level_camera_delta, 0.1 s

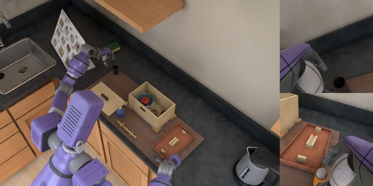R 162 1515 694, -22 94 27, 78 0 63, 44, tips 15 17 124, 24 76 125, 6 76 125, -10 40 66. L -197 1450 1404, 24 97 -1, -58 14 -80, 36, tips 15 -11 124, 15 -81 126, 6 -44 74, -10 -40 66. Base. Camera 1596, 0 79 61, 100 -1 0

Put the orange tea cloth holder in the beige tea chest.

R497515504500500500501t500500500i500499500m500500500r500500500 L500500500500500500486t500490500i500512500m500500500r500500500
